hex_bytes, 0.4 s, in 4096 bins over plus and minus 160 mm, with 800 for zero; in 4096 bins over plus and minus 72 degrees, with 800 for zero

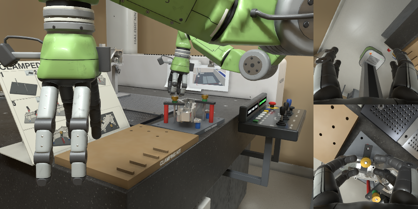R 74 177 1046, -15 99 -1, -8 0 100, 35, tips 18 -26 131, 18 25 130, -18 25 131, -18 -25 131. L -108 132 344, 0 100 0, -9 0 100, 126, tips 18 74 147, 18 -74 147, -18 -74 147, -18 74 147. Base. Camera 1157, 0 20 98, 100 -2 0

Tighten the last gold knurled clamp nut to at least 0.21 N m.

85F8015E87FD74B800AF0800800800800800800800800800800800800803802802800800800000800800800800800800800800800800800800800800800
